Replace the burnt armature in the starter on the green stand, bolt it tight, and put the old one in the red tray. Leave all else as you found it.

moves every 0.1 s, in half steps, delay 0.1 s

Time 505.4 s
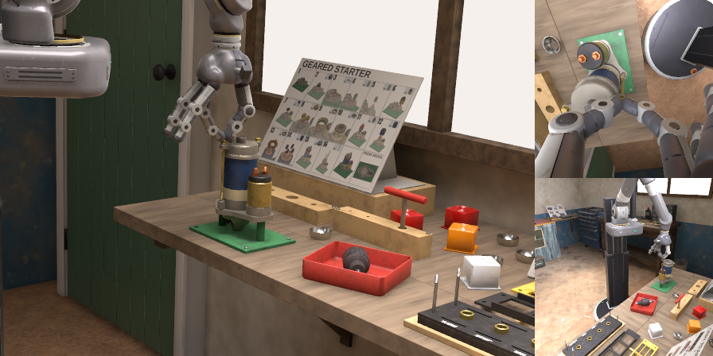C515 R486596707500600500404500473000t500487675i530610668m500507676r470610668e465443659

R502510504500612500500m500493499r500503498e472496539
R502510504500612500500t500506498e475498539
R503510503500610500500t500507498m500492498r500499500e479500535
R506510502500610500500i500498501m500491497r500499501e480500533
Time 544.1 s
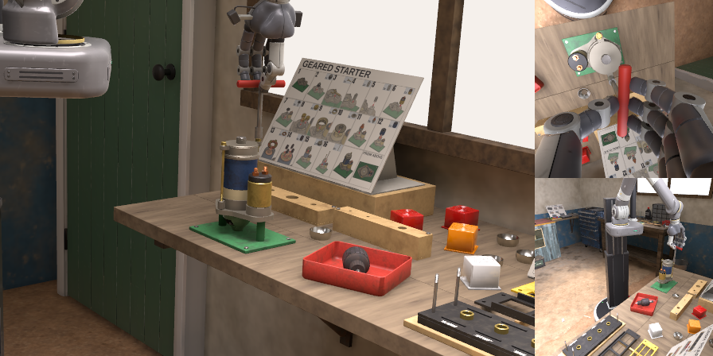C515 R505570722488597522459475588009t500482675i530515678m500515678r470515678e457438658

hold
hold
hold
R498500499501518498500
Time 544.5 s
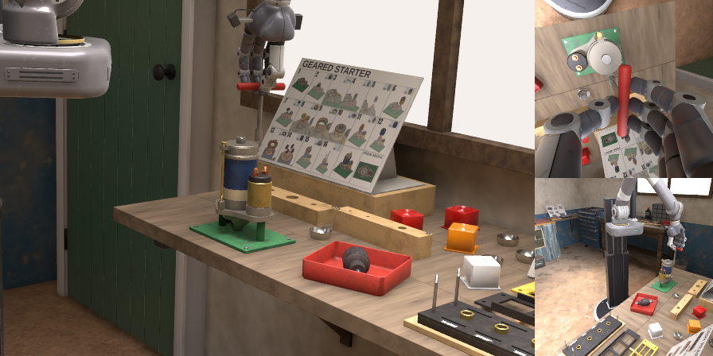C515 R505571722488597522459475588009t500482675i530515678m500515678r470515678e458438658

R498500499501540498500
R498498499500562500500
R497498500500578500500e455482517
R497498500500580500500
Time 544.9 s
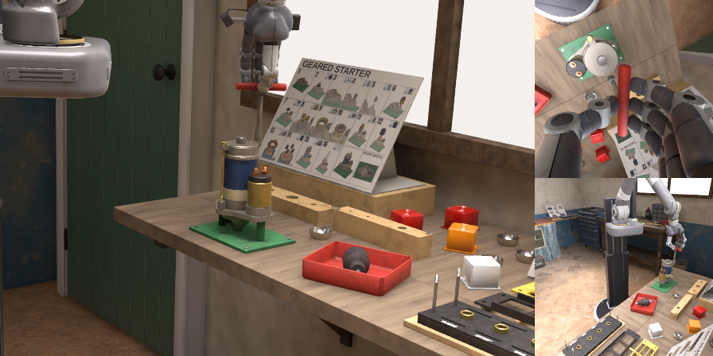C515 R505571722495597525486475596009t500482675i530514678m500515678r470516678e454436658

R496498499500578500500t500525488r500485494
R497498500501576498500
R497498500498572499500
R497498500498570499500
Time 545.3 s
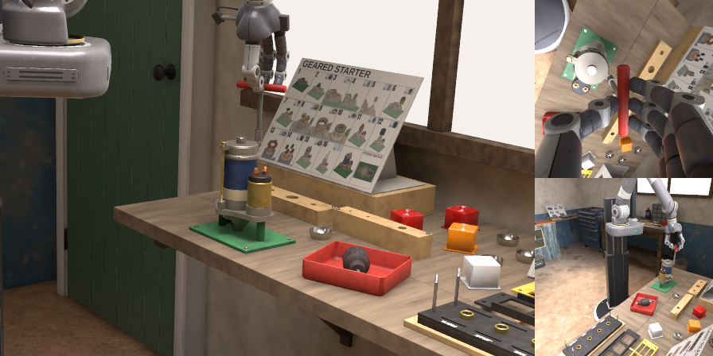C515 R505571722511597523548475584009t500482675i530513677m500515678r470517678e442433664

R499498502500572500500
R499498502500572500500
R499498502500572500500i500490496m500485494r500482493
R497498503500574500500
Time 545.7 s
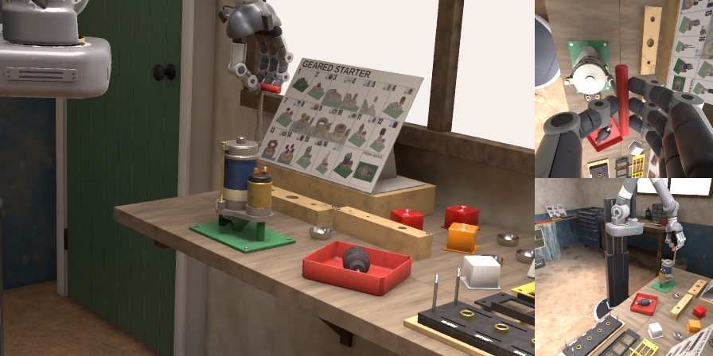C515 R504571722521597514584475548010t500482675i530512677m500515678r470518678e434433672

R499498504500578500500e457516558
R499500504500586500500
R499500504500592500500i500492497r500479492
R502500504500594500500
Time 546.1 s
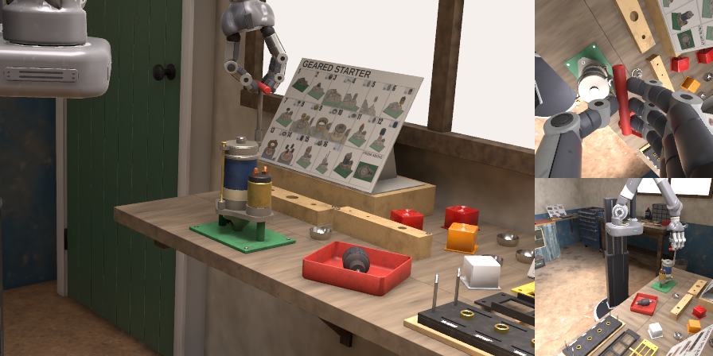C515 R504571722525597502597475500010t500482675i530510677m500515678r470520679e427436681

R502500504500596500500i500495498r500476491
R502500504500596500500
R503500503500592500500i500497499r500474489
R503500503502588501500
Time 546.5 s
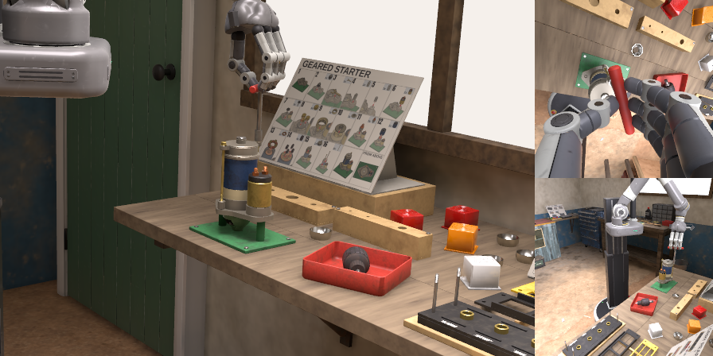C515 R504571723520597484570474434010t500482676i530508676m500515678r470523680e421445698

R503500503502582501500i500499499r500471488
R504500501502576501500
R503500500500570500500i500501500r500468487
R503500500501552498500i500494497m500485494r500469487
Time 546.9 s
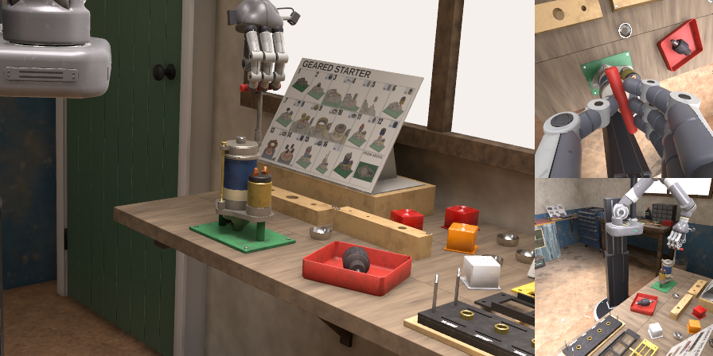C515 R504570723509597477532475409011t500481676i530507675m500516678r470526681e422451704

R501500498501536498500r500470488
R500500497502528501500r500471489
R500502500500526500500t500526488i500498499r500469488
R500502500501530498500
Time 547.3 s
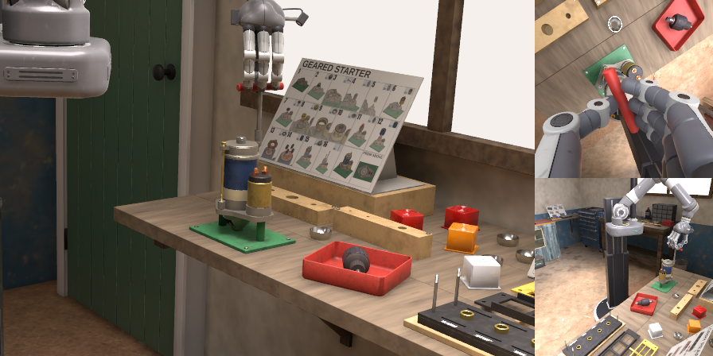C515 R505570723503597475510475404012t500481676i530504674m500516679r470528681e423454707

R501500498501530498500
R501500498500526500500
R500502500501524498500
R500502500501522498500
